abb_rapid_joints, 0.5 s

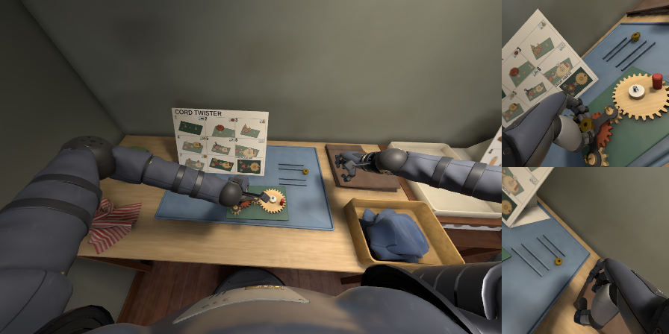R joints 94 84 -122 113 45 -36 54, 469 -409 144, 0 0 -100, 100 0 0, 18, tips 17 24 106, 17 70 108, 6 43 74, -10 40 66, -21 39 60. L joints 81 15 -121 108 28 -65 104, 451 -15 76, 0 1 -100, -96 27 0, 20, tips 15 -30 123, 24 -64 125, 6 -66 125, -10 -41 57, -22 -41 51. Torso joints 787. Camera 124 -8 691, 60 -7 -79, -12 -99 0
T_ROB_R: MoveAbsJ [93.8,84.5,-122.5,113.5,44.9,-35.7,54.4], vmax, fine, tool0;
T_ROB_R: g_MoveTo 18.3;
T_ROB_R: Set_thumb [16.9,23.5,106.3];
T_ROB_R: Set_index [16.8,70.4,107.9];
T_ROB_R: Set_middle [6.2,43.2,74.2];
T_ROB_R: Set_ring [-10.0,40.0,66.2];
T_ROB_R: Set_little [-21.2,38.7,59.5];
T_ROB_L: MoveAbsJ [80.5,15.0,-121.2,107.9,27.6,-65.4,104.2], vmax, fine, tool0;
T_ROB_L: g_MoveTo 19.8;
T_ROB_L: Set_thumb [14.8,-29.8,123.4];
T_ROB_L: Set_index [23.6,-63.6,124.5];
T_ROB_L: Set_middle [5.8,-65.6,124.7];
T_ROB_L: Set_ring [-9.8,-41.1,57.1];
T_ROB_L: Set_little [-21.7,-41.1,51.3];
Set_torso [787.4];

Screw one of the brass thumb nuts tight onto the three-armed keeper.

T_ROB_R: MoveAbsJ [93.7,84.5,-122.5,113.4,44.7,-35.5,54.6], vmax, fine, tool0;
T_ROB_R: g_MoveTo 18.4;
T_ROB_R: Set_thumb [16.8,23.6,106.2];
T_ROB_R: Set_index [16.8,70.0,107.1];
T_ROB_R: Set_middle [6.2,43.3,74.3];
T_ROB_R: Set_ring [-10.1,39.5,65.6];
T_ROB_R: Set_little [-20.9,38.7,59.5];
T_ROB_L: MoveAbsJ [95.6,13.7,-139.8,99.6,29.6,-9.6,68.4], vmax, fine, tool0;
T_ROB_L: g_MoveTo 4.8;
T_ROB_L: Set_thumb [16.0,-47.9,118.2];
T_ROB_L: Set_index [22.6,-56.3,122.6];
T_ROB_L: Set_middle [5.9,-57.4,121.6];
T_ROB_L: Set_ring [-9.8,-42.3,56.0];
T_ROB_L: Set_little [-21.5,-41.5,50.9];
